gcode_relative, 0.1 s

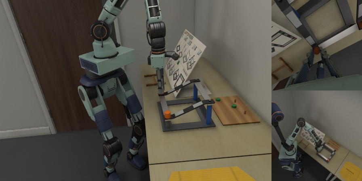R 420 42 95, 1 1 -100, 56 -83 0, 24. Base. Camera 1054 -613 566, -70 55 -46, 66 75 -11

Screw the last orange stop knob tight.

G91 G1 X0.0 Y0.0 Z0.0 A0.1 B0.1 C-11.4 S0.0
